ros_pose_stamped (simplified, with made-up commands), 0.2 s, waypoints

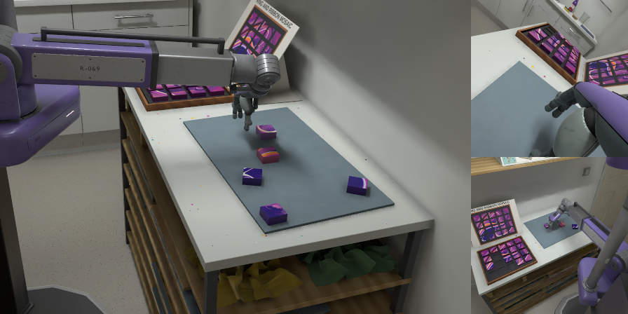R 538 402 78, 0 1 -100, -58 81 1, 60, tips 15 10 122, 24 85 123, 6 85 123, -9 31 79, -18 32 71. Base. Camera 893 -1068 827, -21 84 -50, 96 27 5
pose: {position: {x: 0.5375, y: 0.4015, z: 0.0777}, orientation: {x: -0.307, y: 0.952, z: 0.005, w: 0.001}}
gripper: {position: 0.0597}
thumb: {thumb_x: 0.0151, thumb_y: 0.0103, thumb_z: 0.1222}
index: {index_x: 0.0241, index_y: 0.0851, index_z: 0.1229}
middle: {middle_x: 0.0062, middle_y: 0.0849, middle_z: 0.1228}
ring: {ring_x: -0.0088, ring_y: 0.0311, ring_z: 0.0786}
little: {little_x: -0.0185, little_y: 0.0321, little_z: 0.0707}
base: {forward: 0.0000, left: 0.0000, turn_left: 0.000}

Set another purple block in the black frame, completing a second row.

pose: {position: {x: 0.5886, y: 0.3626, z: 0.0736}, orientation: {x: -0.307, y: 0.952, z: 0.000, w: 0.002}}
thumb: {thumb_x: 0.0152, thumb_y: 0.0104, thumb_z: 0.1222}
index: {index_x: 0.0241, index_y: 0.0853, index_z: 0.1229}
middle: {middle_x: 0.0061, middle_y: 0.0851, middle_z: 0.1228}
ring: {ring_x: -0.0088, ring_y: 0.0310, ring_z: 0.0780}
little: {little_x: -0.0181, little_y: 0.0325, little_z: 0.0705}
